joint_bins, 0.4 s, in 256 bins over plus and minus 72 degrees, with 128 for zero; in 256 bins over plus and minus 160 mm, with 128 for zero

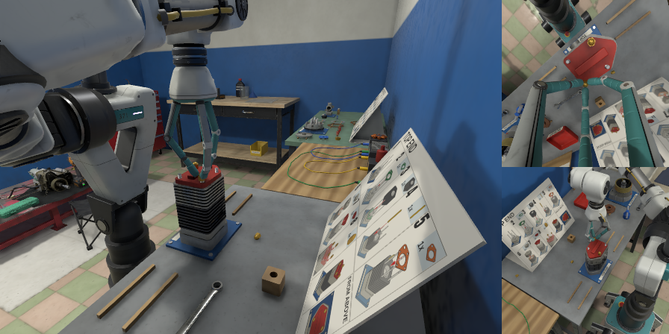R joints 114 33 -76 122 -65 101 -108, 325 -45 195, 0 0 -100, 93 36 0, 11, tips 0 -11 198, 11 5 198, -10 6 198. Torso joints 260. Camera 612 -451 392, -37 86 -36, 92 39 -2

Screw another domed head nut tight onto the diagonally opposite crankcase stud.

125 127 130 129 126 129 67 21 128 126 128 129 129 128 126 129 129 126
